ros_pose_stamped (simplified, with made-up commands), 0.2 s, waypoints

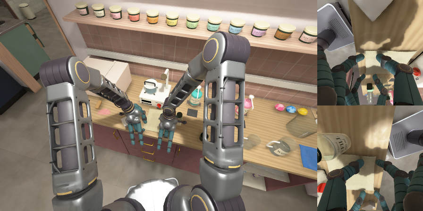R 547 -182 43, 4 -2 -100, -92 39 -4, 42, tips 0 -37 232, 37 164 207, 0 33 235, -37 158 212. L 626 -3 41, -9 -33 -94, 93 -37 4, 42, tips 0 37 232, 37 -161 209, 0 -34 235, -37 -161 210. Camera 51 -15 1056, 59 -11 -80, -19 -98 0
right_pose: {position: {x: 0.5469, y: -0.1816, z: 0.0425}, orientation: {x: -0.550, y: 0.835, z: -0.019, w: 0.012}}
right_gripper: {position: 0.0423}
right_thumb: {thumb_x: 0.0000, thumb_y: -0.0371, thumb_z: 0.2318}
right_index: {index_x: 0.0368, index_y: 0.1643, index_z: 0.2065}
right_middle: {middle_x: 0.0000, middle_y: 0.0335, middle_z: 0.2348}
right_ring: {ring_x: -0.0368, ring_y: 0.1576, ring_z: 0.2124}
left_pose: {position: {x: 0.6259, y: -0.0028, z: 0.0413}, orientation: {x: 0.818, y: 0.549, z: -0.132, w: 0.113}}
left_gripper: {position: 0.0420}
left_thumb: {thumb_x: 0.0000, thumb_y: 0.0368, thumb_z: 0.2319}
left_index: {index_x: 0.0368, index_y: -0.1611, index_z: 0.2095}
left_middle: {middle_x: 0.0000, middle_y: -0.0335, middle_z: 0.2345}
left_ring: {ring_x: -0.0368, ring_y: -0.1611, ring_z: 0.2095}

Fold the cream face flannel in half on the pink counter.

right_pose: {position: {x: 0.5465, y: -0.1821, z: 0.0335}, orientation: {x: -0.546, y: 0.837, z: -0.021, w: 0.013}}
right_gripper: {position: 0.0432}
right_thumb: {thumb_x: 0.0000, thumb_y: -0.0371, thumb_z: 0.2319}
right_index: {index_x: 0.0369, index_y: 0.1654, index_z: 0.2053}
right_middle: {middle_x: 0.0000, middle_y: 0.0337, middle_z: 0.2351}
right_ring: {ring_x: -0.0369, ring_y: 0.1639, ring_z: 0.2068}
left_pose: {position: {x: 0.6253, y: -0.0027, z: 0.0322}, orientation: {x: 0.820, y: 0.546, z: -0.130, w: 0.115}}
left_gripper: {position: 0.0427}
left_thumb: {thumb_x: 0.0000, thumb_y: 0.0363, thumb_z: 0.2321}
left_index: {index_x: 0.0369, index_y: -0.1655, index_z: 0.2052}
left_middle: {middle_x: 0.0000, middle_y: -0.0335, middle_z: 0.2346}
left_ring: {ring_x: -0.0369, ring_y: -0.1655, ring_z: 0.2052}
